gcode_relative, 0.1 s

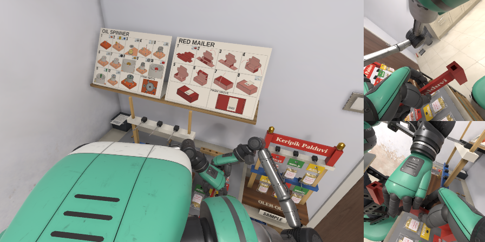R 315 -289 199, -29 17 -94, 49 87 0, 3, tips 15 35 124, 24 53 125, 6 52 125, -10 43 56, -22 42 51. L 257 -255 195, 3 -6 -100, 55 84 -3, 18, tips 15 -29 125, 24 -63 126, 7 -62 126, -10 -40 66, -21 -39 59. Base. Camera -133 -67 841, 80 -12 -59, -13 -99 3

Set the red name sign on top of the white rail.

T1 G91 G1 X0.0 Y0.0 Z0.0 A0.0 B0.0 C0.0 S0.0
T2 G91 G1 X0.0 Y0.0 Z0.0 A0.0 B0.0 C0.0 S7.5
T2 M100 (thumb) 0.0 -1.2 -0.1
T2 M100 (index) 0.0 1.7 0.0
T2 M100 (middle) 0.0 1.7 0.0
